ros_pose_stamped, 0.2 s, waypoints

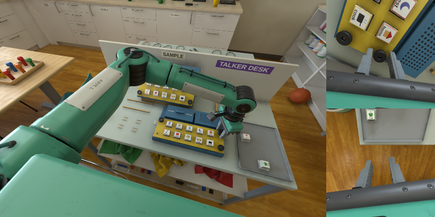R 438 -420 210, 0 1 -100, 99 17 0, 33. L 490 -152 50, 0 0 -100, 94 33 0, 32. Base. Camera 130 17 570, 63 17 -76, 26 -97 0
right_pose: {position: {x: 0.4377, y: -0.4199, z: 0.2101}, orientation: {x: -0.645, y: -0.764, z: -0.001, w: 0.004}}
right_gripper: {position: 0.0327}
left_pose: {position: {x: 0.4903, y: -0.1522, z: 0.0504}, orientation: {x: -0.580, y: -0.815, z: -0.001, w: 0.000}}
left_gripper: {position: 0.0322}
base: {forward: 0.0000, left: 0.0000, turn_left: 0.000}

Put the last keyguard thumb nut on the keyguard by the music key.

right_pose: {position: {x: 0.4376, y: -0.4198, z: 0.2104}, orientation: {x: -0.644, y: -0.765, z: 0.000, w: 0.004}}
left_pose: {position: {x: 0.4902, y: -0.1523, z: 0.0506}, orientation: {x: -0.577, y: -0.817, z: -0.002, w: -0.001}}
base: {forward: 0.0000, left: 0.0007, turn_left: 0.000}
